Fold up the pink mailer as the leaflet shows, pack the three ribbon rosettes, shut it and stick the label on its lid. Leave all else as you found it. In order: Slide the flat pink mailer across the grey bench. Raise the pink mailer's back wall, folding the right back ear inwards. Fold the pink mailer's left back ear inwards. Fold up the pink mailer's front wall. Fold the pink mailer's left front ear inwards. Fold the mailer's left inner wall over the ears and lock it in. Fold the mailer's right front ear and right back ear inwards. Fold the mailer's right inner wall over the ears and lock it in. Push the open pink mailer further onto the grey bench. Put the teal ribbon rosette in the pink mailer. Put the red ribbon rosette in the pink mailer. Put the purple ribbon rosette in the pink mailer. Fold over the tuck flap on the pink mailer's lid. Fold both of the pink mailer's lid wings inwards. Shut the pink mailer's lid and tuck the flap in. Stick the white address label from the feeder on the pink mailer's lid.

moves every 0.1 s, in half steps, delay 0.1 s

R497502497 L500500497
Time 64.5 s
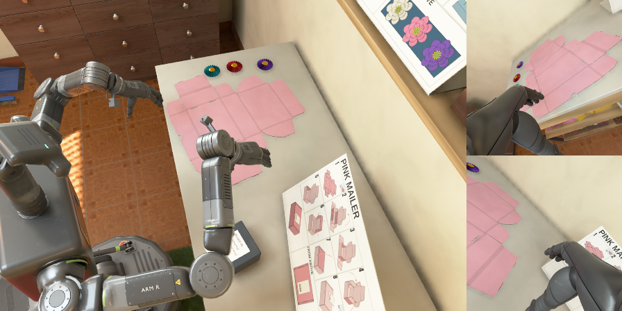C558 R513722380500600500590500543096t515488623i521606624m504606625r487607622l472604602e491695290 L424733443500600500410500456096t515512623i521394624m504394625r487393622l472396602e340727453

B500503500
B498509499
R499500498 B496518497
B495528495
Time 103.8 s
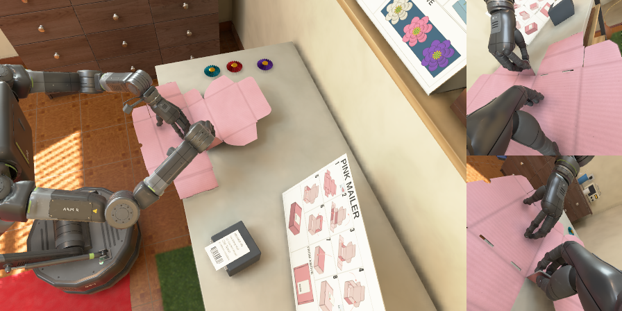C558 R477754421526596510463500593000t517539622i526551624m503552624r487552622l472551609e424729343 L443765443504600498413505549096t515516620i521395624m504394625r488393622l472395602e360749490

R485508491508500478500i493484492l501500500e491526461
R483510488511500475500
R481510490511500475500 Lm500509503
R482510491511500473500
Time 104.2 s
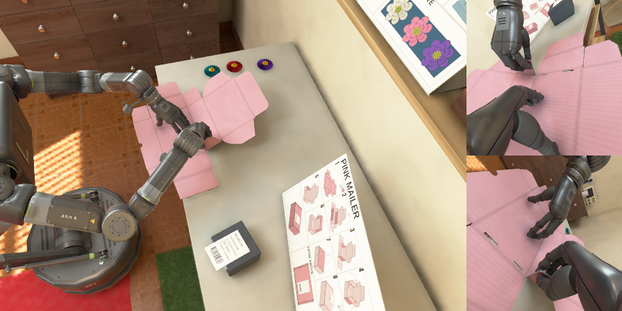C558 R475754420540590516463501593000t516539622i524551624m503552625r487552622l473551609e422734335 L443765443504600498413505549096t515516620i521395624m504394625r488393622l472395602e360749490

R482512491511500473500
R482514491513500471500i496483491m501493496l501500500
R484514490511500473500
R484514490511500473500
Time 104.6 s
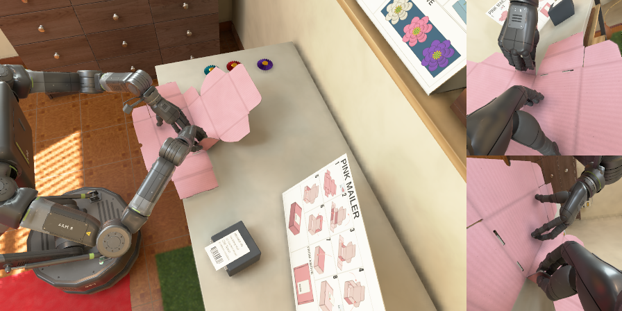C558 R472755419559578523463501593000t515540622i520552624m503552625r487552622l473552609e416742324 L443765443504600498413505549096t515516620i521395624m504394625r488393622l472395602e360749490

R484514490511502473500t505527486i500484492m501492495
R482514491513502471500 Lm500508503
R486512493509500477500
R493508495505500488500 Lm499508502
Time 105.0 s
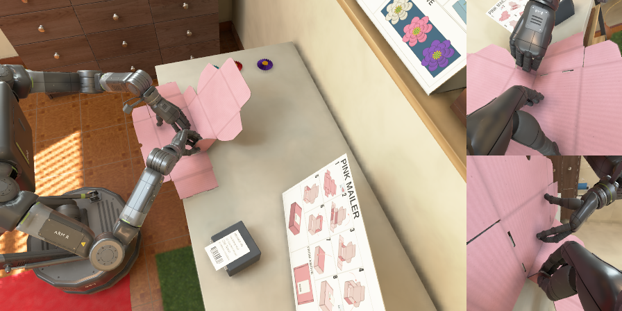C558 R469757418572563528463501593000t514540622i518552624m503552624r487553622l473552609e411748316 L443765443504600498413505549096t515516620i521395624m504394626r488393622l472395602e360749490

hold
Ri502485493l499500500
hold
R500502497502500499500
R496506495505500491500
R494508492508502481500
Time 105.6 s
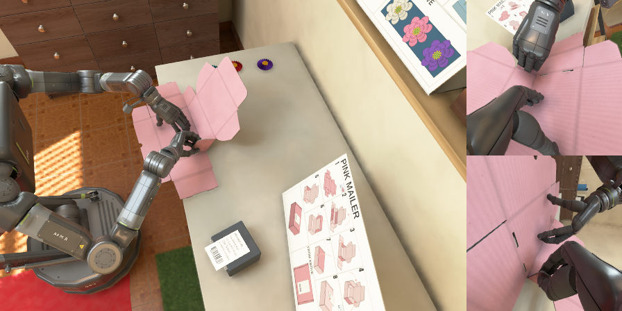C558 R469757418574561529463501593000t514540622i518552624m503552624r487553622l472552609e409749315 L443765443504600498413505549096t515516620i521395624m504394625r488393622l472395602e360749490

R491510492509502477500
R491510492508502478500t506528486i502484492l501498500
R489510496502506496500 Lm500507503
R487508497493510516500
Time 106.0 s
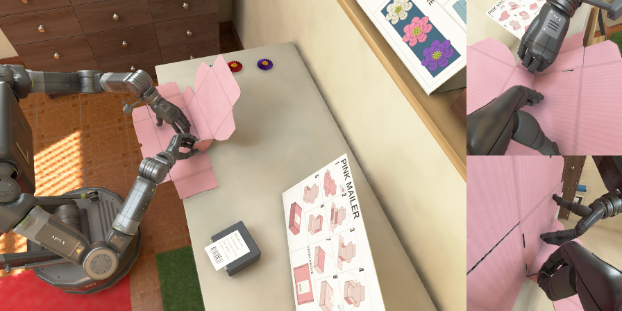C558 R468758417581550531464501593000t514540622i518552624m503553624r487553622l472552609e406752312 L443765443504600498413505549096t515516620i521395624m504394625r488393622l472395602e360749490

R488508502486514530500
R490510503484516534500t507528486l499499499
R489514506485518535500
R491516505488518533500
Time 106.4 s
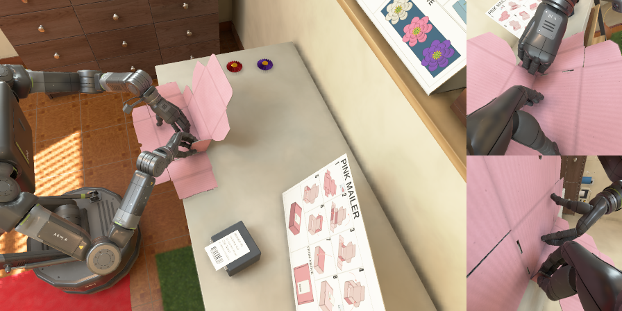C558 R466759417576562520471504596000t514539622i519551624m504552624r487552622l473551609e408752317 L443765443504600498413505549096t514516620i521395624m504394625r488393622l472395602e360749490

R494514502491512523500
hold
R498512494t508529485m501493497r501498500l499500500
Lt501499501
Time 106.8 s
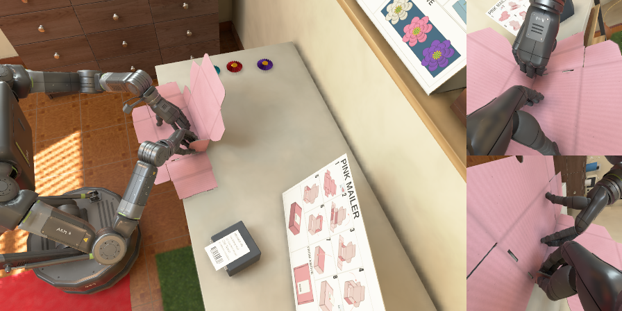C558 R465760418568573511478506597000t514539622i519551624m504552623r487552622l472551609e411750323 L443765443504600498413505549096t514516620i521395624m504394625r488393622l472395602e360749490

hold
Lm499507503
R497512497499504506500 Lt501499500
R496514498497510515500
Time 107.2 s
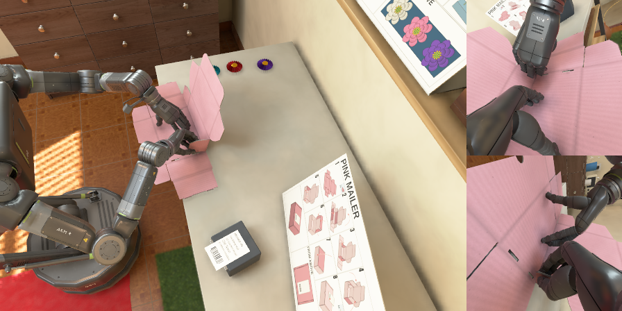C558 R465760418568573511478506597000t514539622i519551624m504552623r488553622l472552609e411750323 L443765443504600498413505549096t515516620i521395624m504394625r488393622l472395602e360749490

R496518501493516526500
R497520505491520533500 Lm499507502
R498522504490522535500t509530484r500497498l499499500
R498526504489522537500
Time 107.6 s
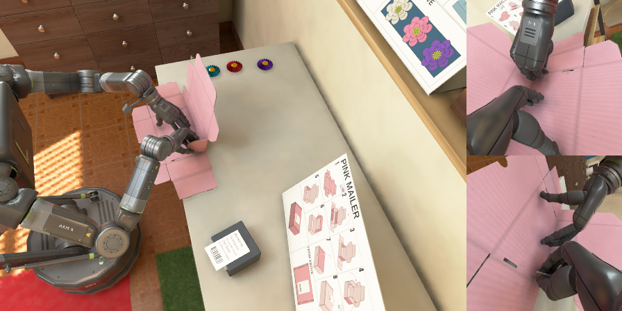C558 R464762419555584500489507599000t514539622i519551624m504552623r488553622l471552609e414749329 L443765443504600498413505549096t515516620i521395624m504394625r488393622l472395602e360749490

R500530503488522536500
R500536500490518529500m501494497r500498500
R499536498494512521500
R496536495t504528486i501486494m500493498r501495498l502498500 Lm499507502
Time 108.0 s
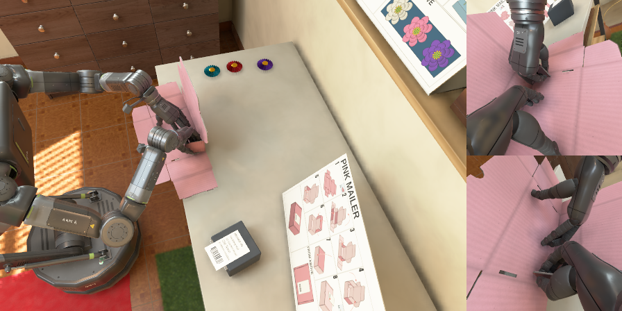C558 R464764420540591491498511599000t515539623i519550623m505552623r487553622l471552609e416747335 L443765443504600498413505549096t515516620i521395624m504394625r488393622l472395602e360749490

hold
hold
hold
R501540494 L491508508t501501500i500498499m499506502r500499499l500499499
R503546495 L481484518505498512500t501494503i500503501m500506502r500503500l500502501
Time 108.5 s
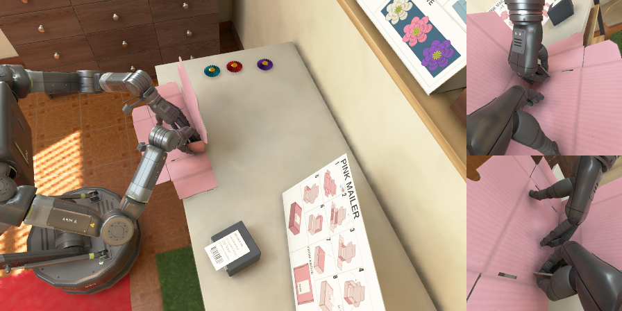C558 R463764420539592491498510599000t514538623i518549623m504551623r488552622l472551610e416746336 L442765443504600498413504549096t514515620i521395624m504393625r488393622l472395602e360748490

L476468546496490511500t500487504i500508501m501511501r500508500l501506503
L473458571485482510500t500484503i500511500m501510499r500513500l501507504
R504544492 L473462590478478508500t500487502m500509499r500512500
L473464590477478506500i501505498m500510499r500510500
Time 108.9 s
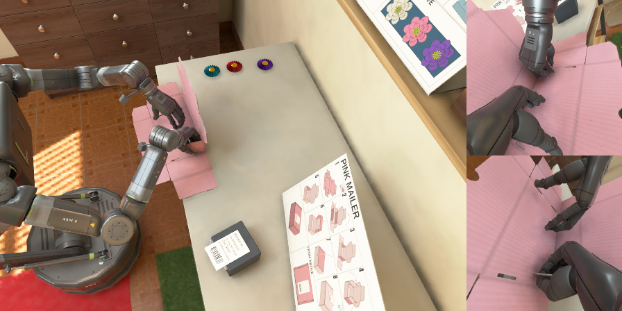C558 R464764421538592491498510599000t515536623i518548623m504549623r488551621l472550609e416747336 L437759451499600495410501544086t515505624i520404627m504403626r488402622l472400605e357747495

L474466591477476506500m500505500r500505500l500506502
L475470593477476506500t500498498i500504500m500504500r500503500l500504502
L483484599477476506500t500493500i500510500m500505500l500506502
L493500602477478506500t500501500i500503500m500501500
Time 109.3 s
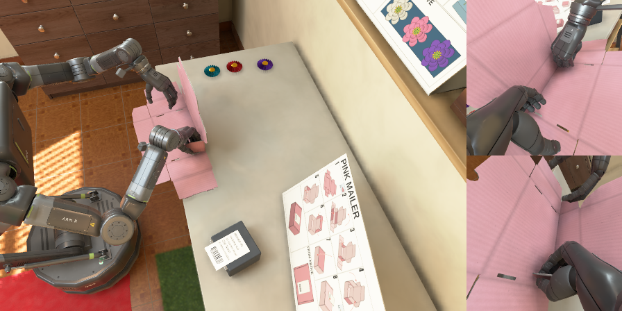C558 R464764421538592491498510599000t515536623i518548623m504549623r488550621l472550609e416746336 L431752470498597478404504528071t515496625i521410625m504411625r488411622l473406607e347745504

L503514604477478506500t500497500i500502500m500501500
L514520599478478505500t500501499i500497500m500498500
L541524588478478505500i500498500l500501501
L565526563481480505500
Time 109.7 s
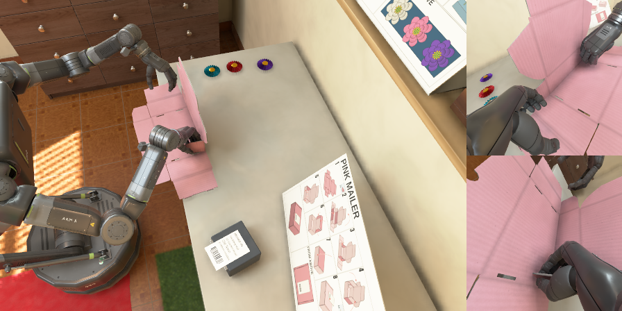C558 R464764421538592491498510599000t515536623i518548623m504549623r488550621l472550609e416746336 L431752490499592462401504512064t515493625i521414625m504413625r488411622l473410609e341745508

L572522503487486503500l500499500
L559516449l500499500
L511508429504496499500
L466502443510494497500
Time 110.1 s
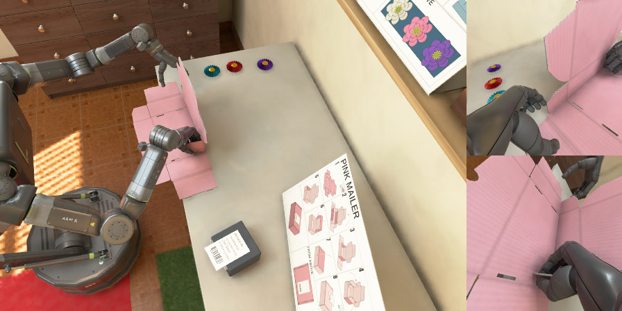C558 R464764421538592491498510599000t515536623i518547623m504549623r488550621l473550609e416746336 L442755493501588452400503502066t515494624i521413625m504412625r488411622l472410609e349743504

L444502450515492493500
L453504446518492490500
L470506439521490491500
L482508434521488491500
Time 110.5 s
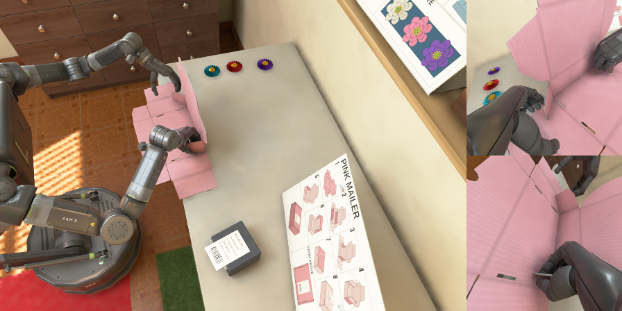C558 R464764421538592491498510599000t515536623i518547623m504549623r488550621l473550609e416746336 L434755483508592461400507497067t515494624i521411625m504412625r488411622l472410609e339749506

L497510433520486489500i500503500
L507510432521484488500
L520510437520484486500
L530510442519484485500i501501501
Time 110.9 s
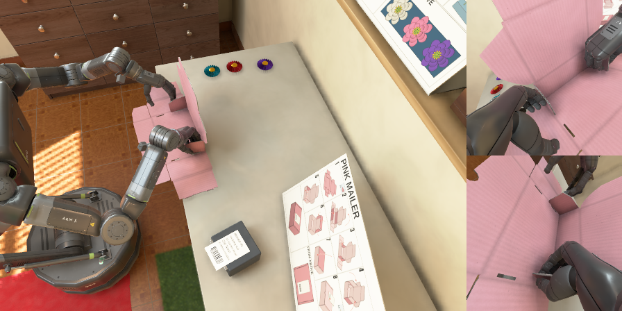C558 R464764421538592491498510599000t515536623i518547623m504549623r488550621l473550609e416746336 L432756470519595476402517488066t515494624i521413625m504412625r488411622l472410609e338754502

L535510451514484483500
L536510462514482483500
L540510473510484484500i500499500
L539510478510488487500i500498500
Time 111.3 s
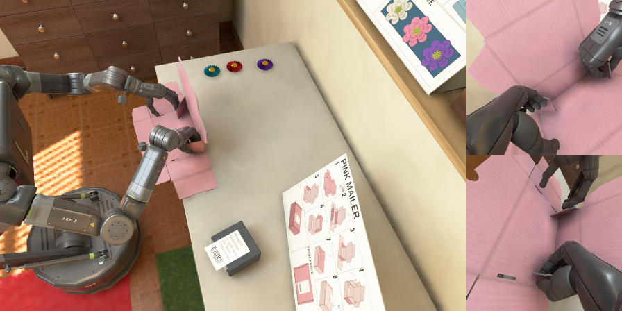C558 R464764421538592491498510599000t515536623i518547623m504549623r488550621l473550609e416746336 L438757461532594490407530479065t515494624i521414626m504412625r488411622l472410609e343759494

L535510486507492489500
L527508488504494489500t500497500i500501499m500503500r500503500l500503500
L486504473506498485500t500495501i500500499m500501500
L441500450509502482500t500489500i500503500m500502500l500502500e441530507
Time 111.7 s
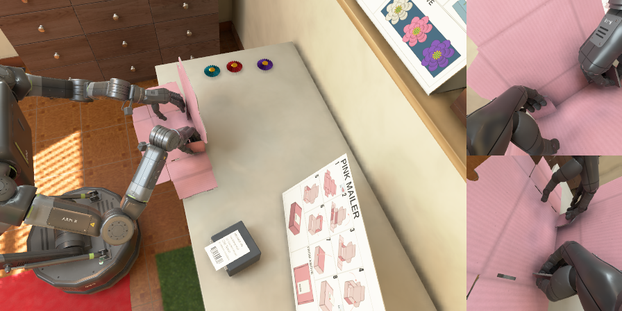C558 R464764421538592491498510599000t515536623i518547623m504549623r488550621l473550609e416746336 L445758458541591497411539475065t515493624i521413626m504414625r488412622l473411609e346762489

L415496438509504480500t499500500i500501500e428534507
L412494437509504480500e428534500
L415496438509504480500t500505500e428534494
L417496436512502480500t500502500e430532490
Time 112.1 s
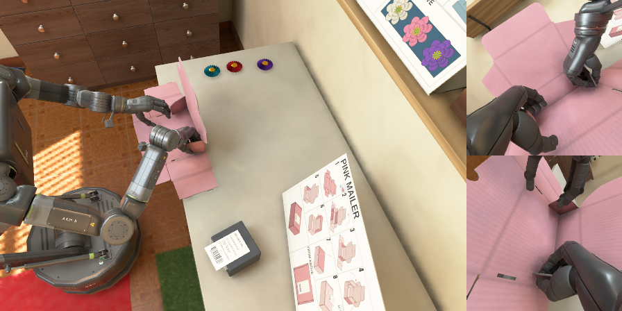C558 R464764421538592491498510599000t515536623i518547623m504549623r488550621l473550609e416746336 L428755446555583502419554479060t515490624i521415625m504415625r488414622l473413609e333770486

L417498436512502480500e427530487
L421504438509504480500e420530485
L446536446509504480500e411524493
L477566459509504480500e412514503
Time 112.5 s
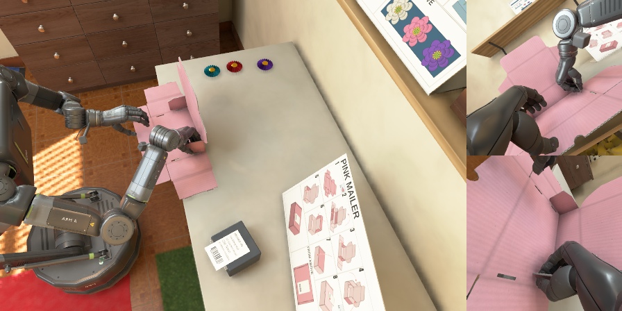C558 R464764421538592491498510599000t515536623i518548623m504549623r488550621l473550609e416746336 L413754436566575506426566484060t515491624i521415625m504415625r488414622l473413609e325775481

L520568483512504480500e439500517
L548552502510504481500e472492523
L545528507505502488500e491490523
hold
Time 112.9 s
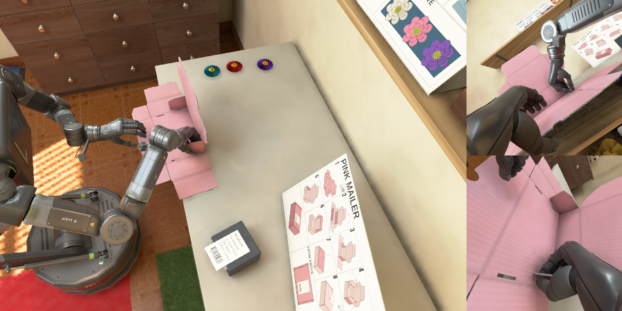C558 R464764421538592491498510599000t515536623i518547623m504549623r488550621l473550609e416746337 L416765432577563510437578492061t515491624i521415625m504416625r488414622l473413609e315778481

L506504501
hold
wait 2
L507504499
L510506500
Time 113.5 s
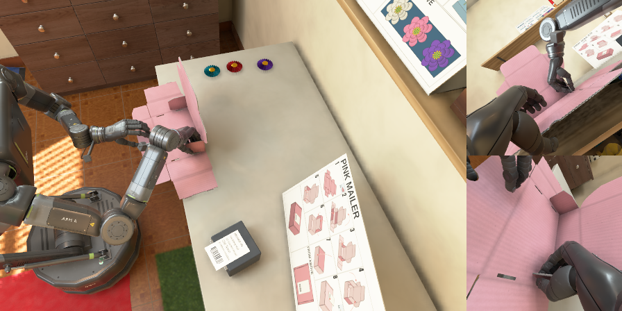C558 R464764421538592491498510599000t515536623i518547623m504549623r488550621l473550609e416746337 L416765432578562510438578492061t515491624i521415625m504416625r488414622l473413609e315777481

L511508501
hold
hold
hold
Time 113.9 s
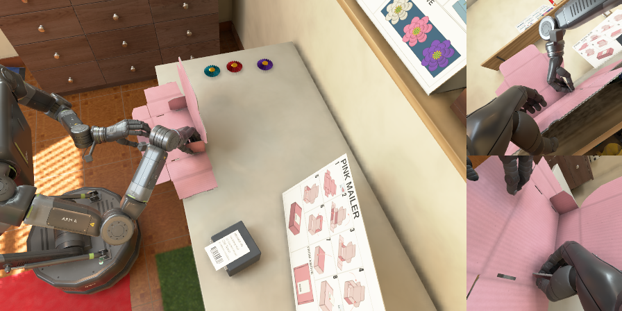C558 R464764421538592491498510599000t515536623i518547623m504549623r488550621l473550609e416746337 L417766432577563510438578492061t515491624i521415625m504416625r488414622l473413609e315777481

R501544492 L517476502
R500544490 L528448506501500502500
L542426510499500508500e563476523
L548426515500500518500
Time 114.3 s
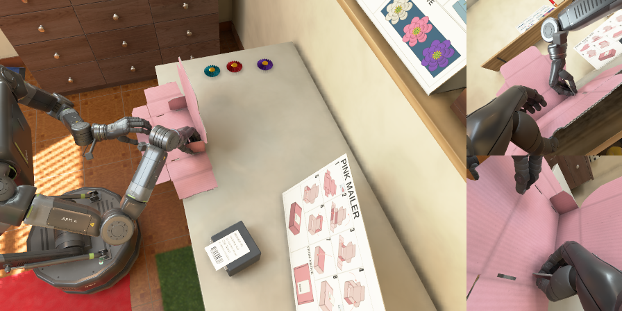C558 R464764421538592491498510599000t515536623i518548623m504549623r488550621l473550609e416746336 L420759433577563510437578492064t515494624i521415625m504416625r488414622l473413609e323776481

L565434519497500528500t500495500
L577454522495500532500t500492501
L582474524496500529500t500490501e582450521
L577494525496500527500t501488501
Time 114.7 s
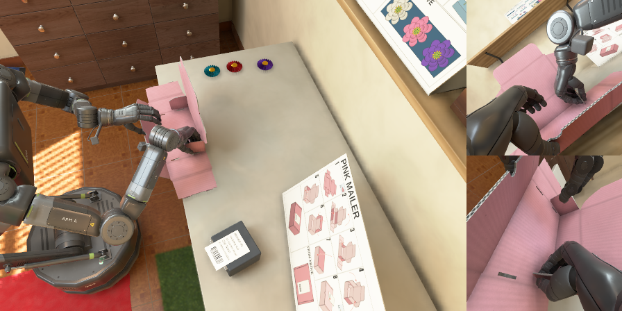C558 R464764421539592491499510599000t515536623i518548623m504549623r488550621l473550609e416746336 L432748437564577508424564491068t514498624i521415625m504416625r488414622l473413609e344767482

L569512524498500523500t502487500
L553518524497500518500t501496500i500503500m500503500r500503500l500503500
L504506533495500507500t501494500m500501500r500507500l500506500
L454490548493498495500t500492500i500504500m500502500r500506500
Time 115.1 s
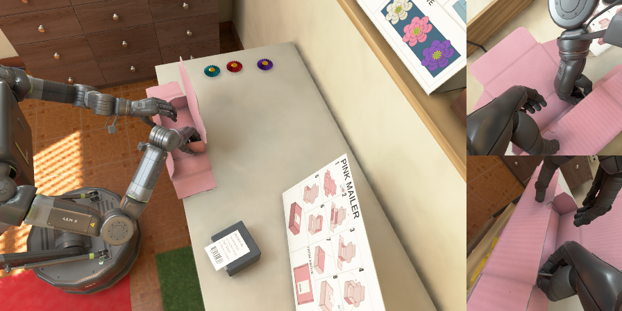C558 R464764421538592491499510599000t515536623i518548623m504549623r488550621l473550609e416747336 L441749441553585506416553490064t515495624i521415625m504416625r488415622l473414609e351762483

L420492560494500487500t498491500i500504500m500502500r500505500l500505500
L412504560492502484500t498492500i500505500m500503500r500504500l500504500e361508580
L411516558492506484500t498493500i500505500m500504500r500504500l500504500e337498582
L413524558490508482500t499494500i500504500m500504500r500505500l500504500e319484579
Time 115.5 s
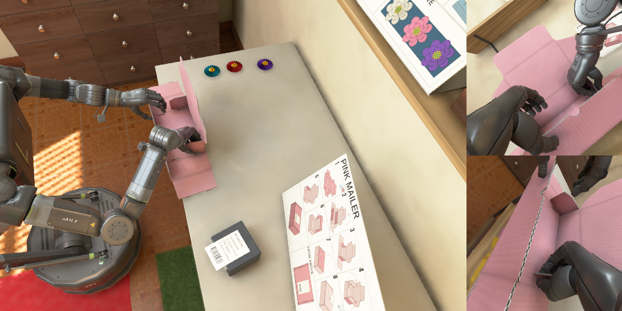C558 R464764421538592491499510599000t515536623i518548623m504549623r488550621l473550609e416746336 L429747451558581502419558488053t516488624i521421625m504419625r488422622l473421609e336764493

L422532566490510482500t499494500i500504500m500505500r500505500l500504500
L443532573492510484500t500493499i500505499m500505499r500501500l500501500
L491520567489512493500t500492499i500506499m500505499
L540502552486514501500t500499500i500500501m500502500
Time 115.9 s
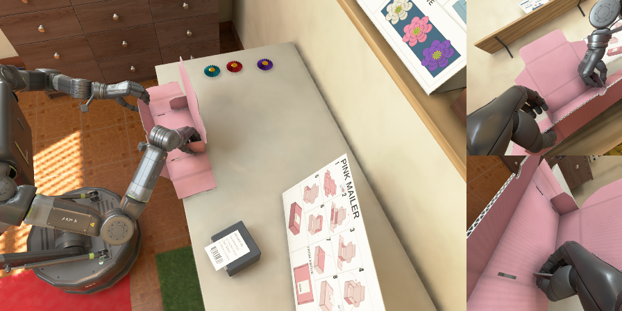C558 R464764421538592491499510599000t515536623i518548623m504549623r488550621l473550609e416747336 L413751465568573493427567488040t515481624i521426625m504425625r488427622l473425609e303760506

L573488528483512511500t500494499i500502500m500501500r500504500l500504500
L582486505486508517500t499502501i500498501m500500501r499500500l500499500
L579492476489504522500r500499500l500499500
L568498454493500524500e590490496
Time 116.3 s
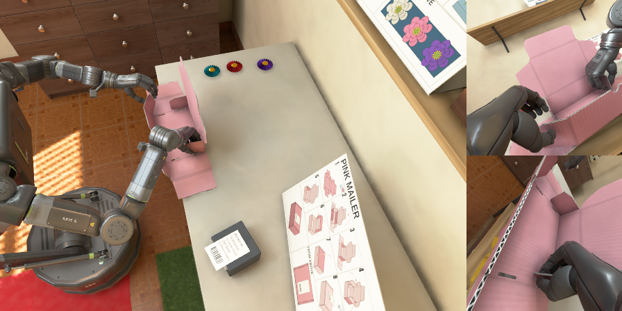C558 R464764421538592491499510599000t515536623i518548623m504549623r488550621l473550609e416747336 L423750471563575480422562488036t515479624i521429625m504427625r487428622l472426609e310750513

L550506435502496527500i500499500
L533512426510492531500
L513520427515492531500t502499500
L498526432517490530500
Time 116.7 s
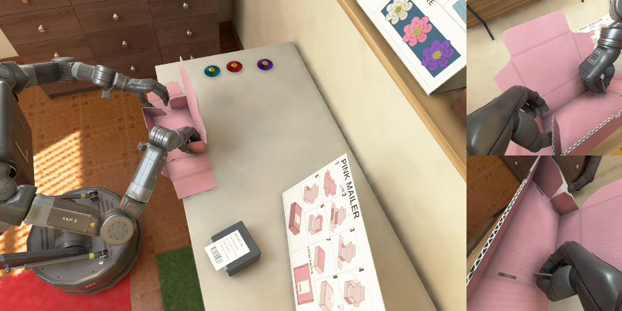C558 R464764421538592491499510599000t515536623i518548623m504549623r488550621l473550609e416747336 L432750460549585481413547486039t513481625i521427626m504427626r488426622l472424609e331751508

L487534443517490527500t502499500
L483528454516492526500t502501500i500498500m500498500r500498500l500498500
L485480479510496518500t502504500i500497500m500497500r500497500l500497500
L486428501t502503500i500499500m500498500r500499500l500499500
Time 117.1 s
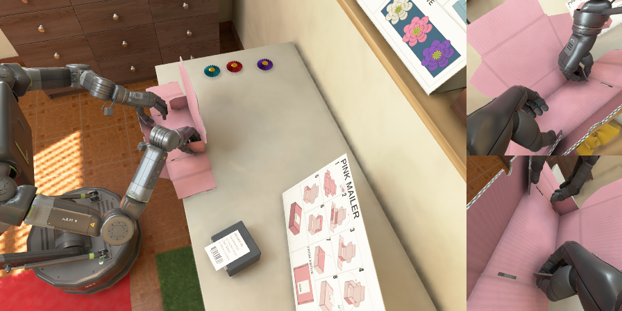C558 R464764421538592491499510599000t515536623i518548623m504549623r488550621l473550609e416747336 L430755449532595494406531485038t515479625i521426626m504427626r488426622l472424609e346751500

L481420536502500496500t501509499i500494500m500494500r500494500l500494500
L471442563504498489500t500513500i500489500m500489500r500489500l500489500e440468562
L467462579507496484500t499516500i500485500m500485500r500485500l501489500e408476571
L467472579508496481500t499516500i500483500m500483500r500484500l500486496e394482566
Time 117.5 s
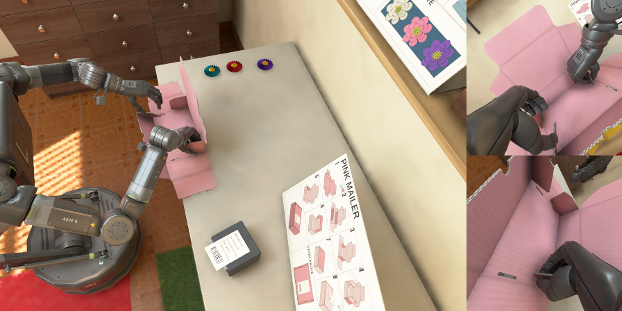C558 R464764421538592491499510599000t515536623i518548623m504549623r488550621l473550609e416747336 L425742455532595497406531485053t516488624i521419626m504419626r488419622l472416609e347745504

L472502583506496479500t499515499i500486500m500483499r500487499l500486494e369494558
L479532585506494479500t500514498i500486498m500485499r500488500l499487494e354498550
L490558583509494480500t500509499
L496570581509494480500r500494500
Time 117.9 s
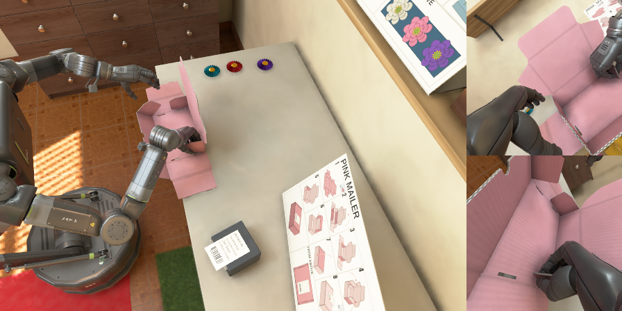C558 R464764421538592491499510599000t515536623i518548623m504549623r488550621l473550609e416747336 L419741475547588504413547483096t515509623i521397625m504396625r488398622l472397603e320744516

L493578573506496479500r500497500
L483582561506496479500
L460582530509496480500r500499500
L439576496509494480500
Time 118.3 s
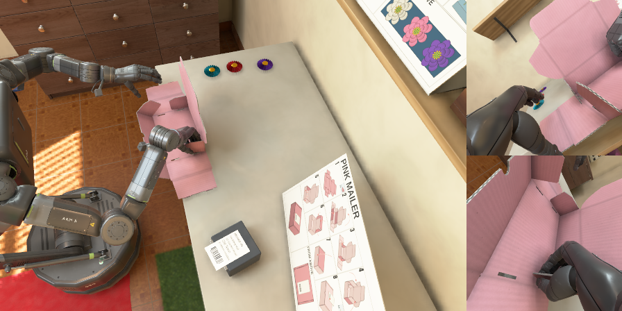C558 R464764421538592491499510599000t515536623i518548623m504549623r488550621l473550609e416747336 L416756489559580509422560483096t515512623i521394624m504394625r487394622l472396602e299746515

L427572474508494478500
L430566472506494479500
L456546482
L484524490503498497500
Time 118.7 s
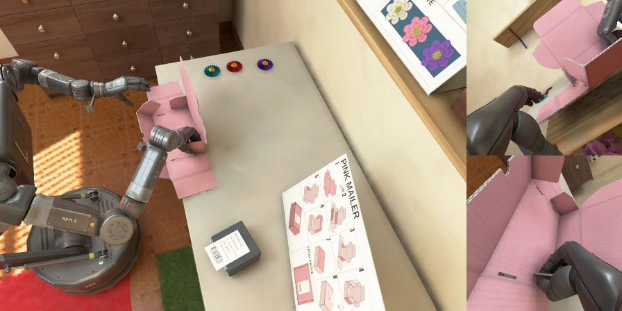C558 R464764421538592491499510599000t515536623i518548623m504549623r488550621l473550609e416747336 L403767486569571515431571484096t515512623i521394624m504394625r487394622l472396602e283754506

hold
hold
hold
R501544492491502515500t504526489i502491496m501497499r500498499l500501500
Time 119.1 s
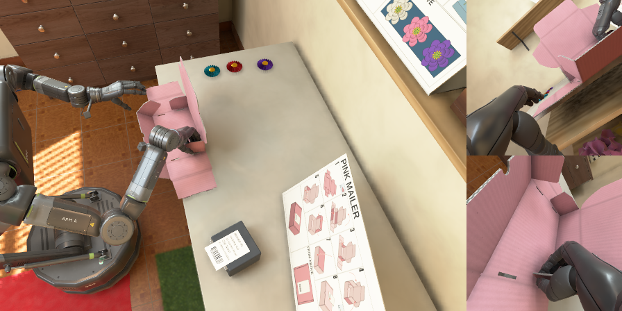C558 R464764421538592491499510599000t515536623i518548623m504549623r488550621l473550609e416747336 L401770485570569516432572485096t515512623i521394624m504394625r487394622l472396602e279756503

R504544492489502525500t503523490i502493497
R504544492486500530500t503521491i501494497m500498499
R501544492487500529500t502520493i500495498r500499500
R500544490491500520500t502519493i500496498l499500500
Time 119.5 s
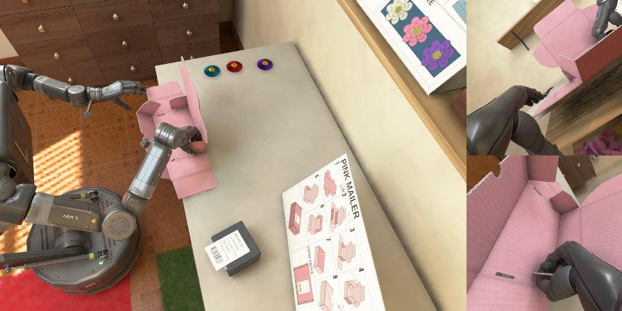C558 R464764421528595487497514599000t515536623i520548623m504549623r488550621l475550609e418743341 L401770485570569516432572485096t515512623i521394624m504394625r487394622l472396602e279756503

Rt503518494m500499500
Rt503517494i500497499
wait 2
Rt504525489i500493497m501497498r501498499
Rt505530486i499490496m501495498r501497499
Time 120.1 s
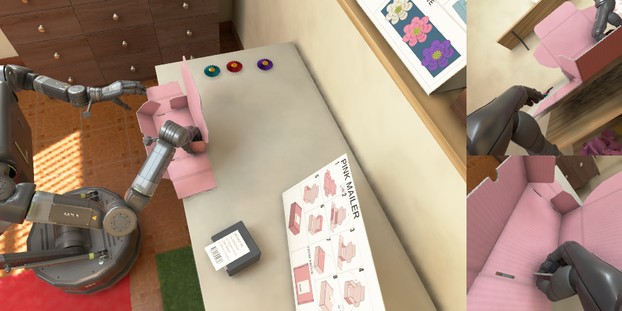C558 R464764421524596487497515599000t514536623i520548622m504550623r488550621l476549609e418743341 L401770485570569516432572485096t515512623i521394624m504394625r487394622l472396602e279756503

R497544490497502500500t505532485i499489495m501494498l497500500
R497544490500502490500
R498542488502500483500
R498542488503500485500
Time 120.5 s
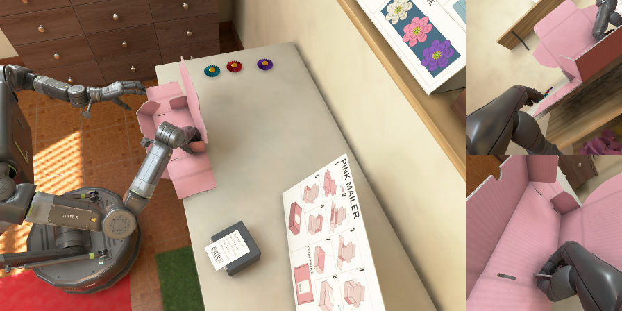C558 R463765421530595488498513599000t512535623i518546621m505549623r488549621l473549609e417744340 L401770485570569516432572485096t515512623i521394624m504394625r487394622l472396602e279756503

R500542487501500492500
R501542489
hold
hold
R502544490 L488522492503500487500
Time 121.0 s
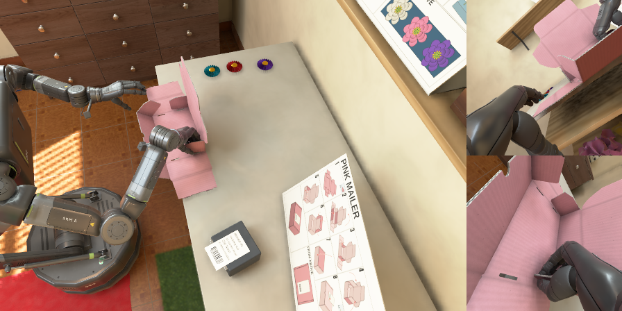C558 R463765421537592491498510599000t512535623i518546621m505549624r488550621l473549609e416747336 L401770485570569516432572485096t515512623i521394624m504394625r487394622l472396602e279756503

R502546493 L473542489505498478500e423554390
L473556489505498478500e425566362
L492544494506498482500
L506544498503498487500e484556373
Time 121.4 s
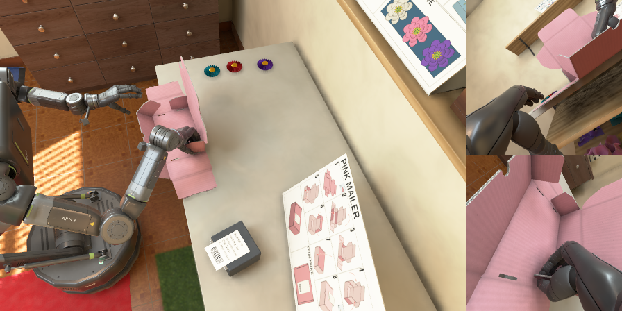C558 R463765421537592491499510599000t512535623i518546621m505548624r488549621l473549609e416747337 L396776484579559519443581486096t515512623i521394624m504394625r487394622l472396602e268767480

L506546501502498490500e494522448
L518542503502500493500e511502514
L542530510e535502539
L562516516
